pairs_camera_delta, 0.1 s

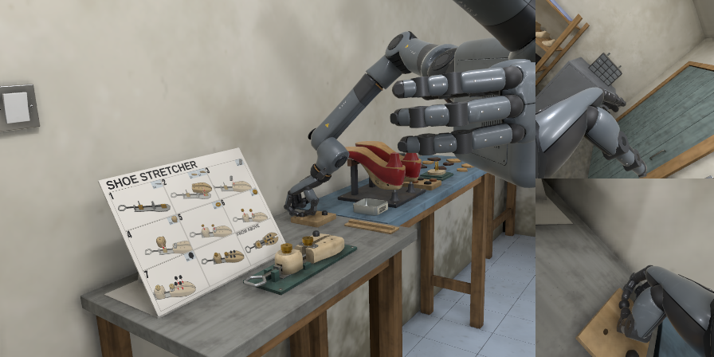R 106 116 1527, 7 97 23, -88 -5 48, 4, tips 16 31 107, 25 59 109, 6 44 70, -13 40 61. L 146 -77 469, -88 1 47, 45 -23 86, 96, tips 17 13 122, 29 -106 123, 6 -107 125, -18 -107 121. Base. Camera 465, -6 -97 -22

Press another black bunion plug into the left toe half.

R: position x=+0 y=-2 z=+0 grip=-4 thumb thumb_x=+2 thumb_y=+8 thumb_z=-3 index index_x=-1 index_y=-8 index_z=-4 middle middle_x=+0 middle_y=+0 middle_z=-2 ring ring_x=+0 ring_y=+0 ring_z=-2 | L: position x=+0 y=+0 z=+0 middle middle_x=+0 middle_y=+0 middle_z=+0 | base forward=+0 left=+0 turn_left=+0.0
